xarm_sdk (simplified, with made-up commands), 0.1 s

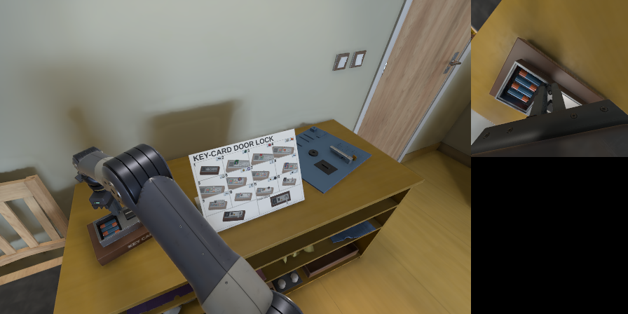R 650 187 90, -1 0 -100, 84 -54 -1, 12. Base. Camera 13 107 734, 64 -43 -64, -55 -83 0
arm.set_servo_cartesian([650.4, 186.7, 90.0, -179.6, 0.3, 57.1])
arm.set_gripper_position(94)
base.move(0.0, 0.0, 0.0)

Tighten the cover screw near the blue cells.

arm.set_servo_cartesian([646.7, 187.9, 89.0, -179.7, -0.1, 84.8])
arm.set_gripper_position(92)
